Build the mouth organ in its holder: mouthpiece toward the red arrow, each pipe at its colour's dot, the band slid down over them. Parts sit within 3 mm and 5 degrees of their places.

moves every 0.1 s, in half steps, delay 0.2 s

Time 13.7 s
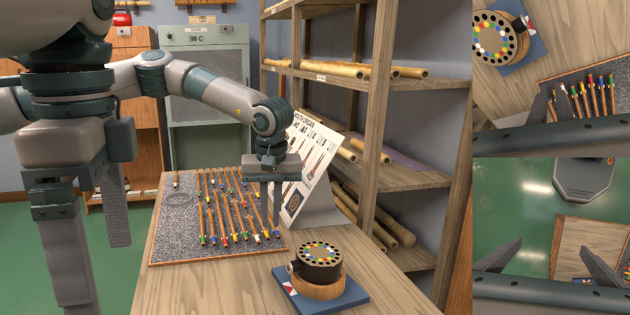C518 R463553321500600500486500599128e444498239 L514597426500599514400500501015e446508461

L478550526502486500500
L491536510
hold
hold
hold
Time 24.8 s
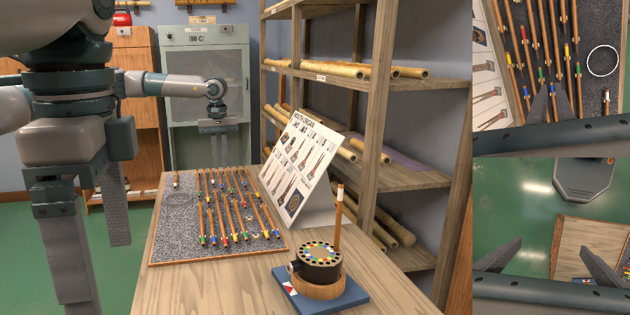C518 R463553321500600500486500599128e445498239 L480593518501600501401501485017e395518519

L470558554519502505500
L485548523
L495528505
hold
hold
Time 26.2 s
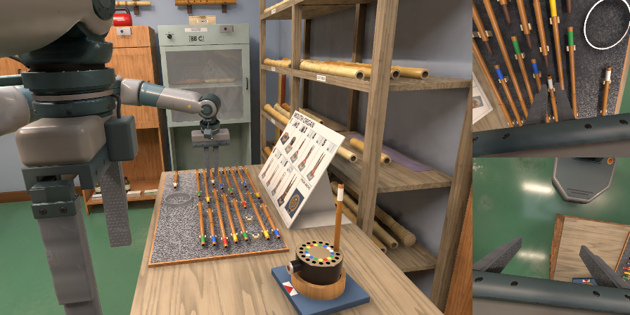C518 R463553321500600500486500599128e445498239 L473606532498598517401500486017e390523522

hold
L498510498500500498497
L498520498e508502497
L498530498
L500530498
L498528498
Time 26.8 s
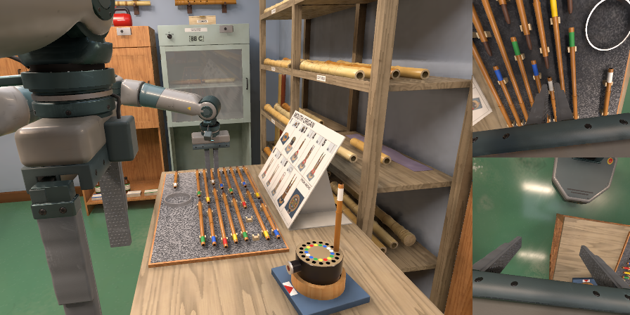C518 R463553321500600500486500599128e445498239 L473608532498599517401500486014e391523522

L498524498
L498514500
hold
hold
hold
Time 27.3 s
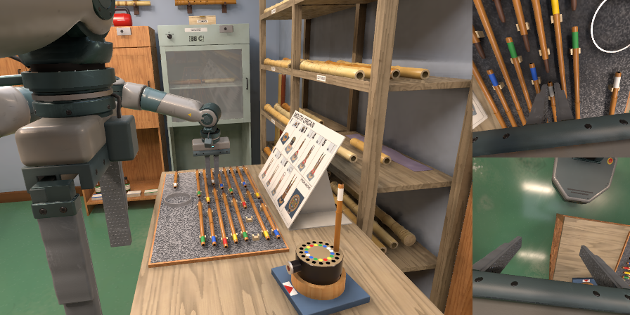C518 R463553321500600500486500599128e445498239 L473614532498599517401500486014e392525522

L498498498500500500486
hold
L498498498
hold
L499494496
L503474491
L507450483496498499500
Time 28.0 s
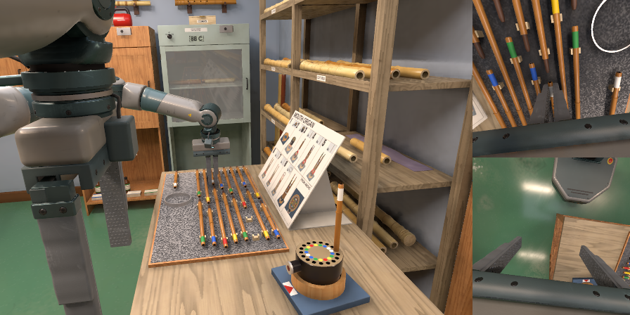C518 R463553321500600500486500599128e445498239 L473614532498599517401500486009e392525522

L523430454485498496500
L540420422475498496500
L552418398467500495500
L560420387463500494500
L560422385460498492500
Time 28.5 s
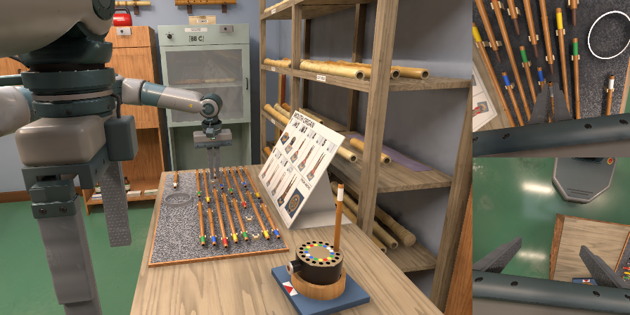C518 R463553321500600500486500599128e445498239 L476604526500600510401501485009e392522521

L560424383460498492500e546482474
L560424383460498490500
L561422380460498490500
L561424380460498490500
L563426380460498492500
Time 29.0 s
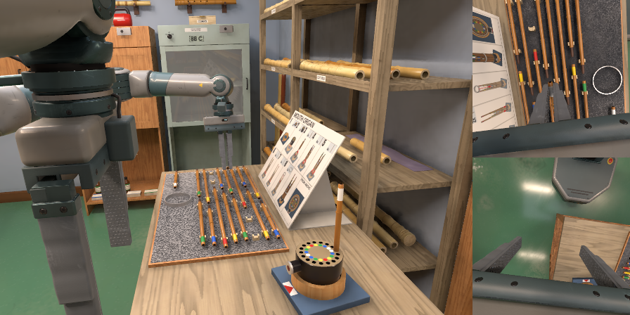C518 R463553321500600500486500599128e445498239 L489588501504598482401501484009e401518516

L563428380458500493500
L563428380458498491500
L563430380458498491500
L563432378458498491500e554508459
L565436378458498491500
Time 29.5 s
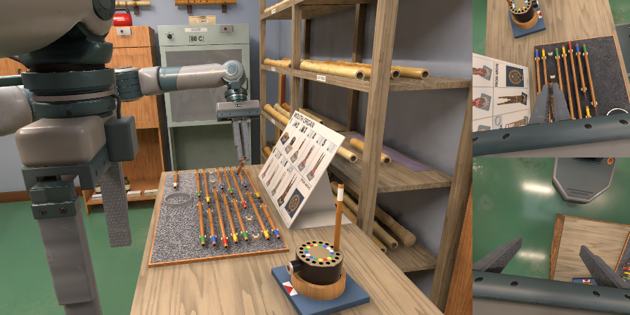C518 R463553321500600500486500599128e445498239 L503573476510588454402501483009e411518510

L567440376456498491500
L569446375456498489500
L568452373456498489500
L568460373456496489500
L568464373454496491500
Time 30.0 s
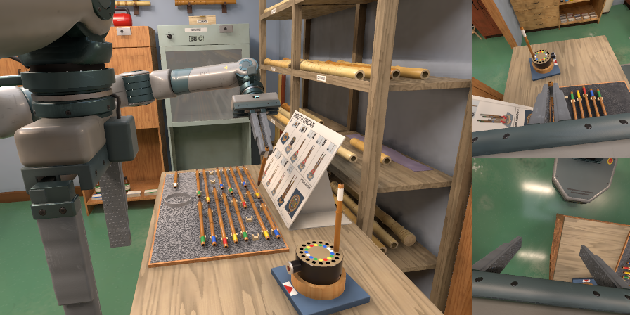C518 R463553321500600500486500599128e444498239 L518559449515568429402501481009e422521501

L570472373454498491500
L570476373454498489500
L570484373454496489500
L567488377456496491500e558556399
L558494395465496494500
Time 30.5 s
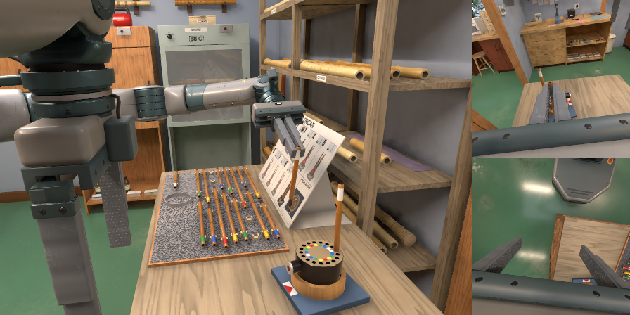C518 R463553321500600500486500599128e444498239 L533552422519540410402501479009e435532486

L545500418477498496500
L527510445
L515518467
L506514485
hold
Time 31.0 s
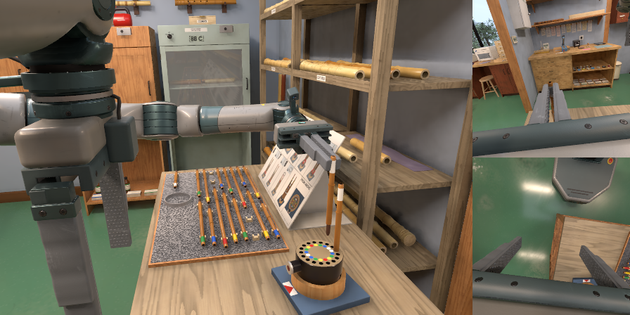C518 R463553321500600500486500599128e445498239 L545552400522518404402500478009e444540468

hold
hold
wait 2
L494498501
L492498503
hold
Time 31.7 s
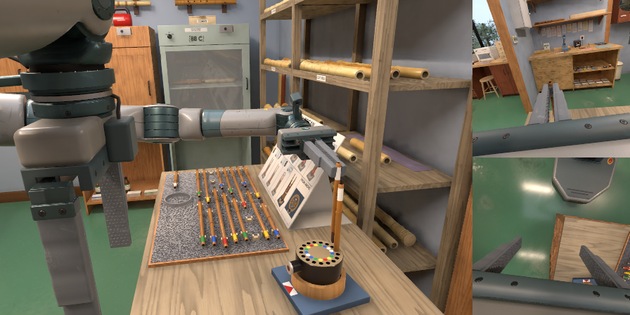C518 R463553321500600500486500599128e444498239 L546554398522517404403500478009e445541465

hold
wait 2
L496504499
L498508498
L498512500
L498512500
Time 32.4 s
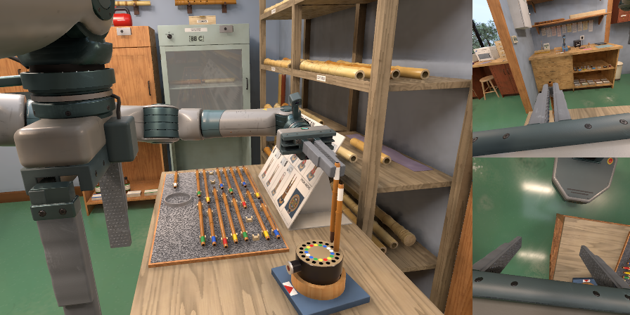C518 R463553321500600500486500599128e444498239 L546554399522517404403500478009e445541466

L496512501
L496514499
L496520501
L496526501
L494530501
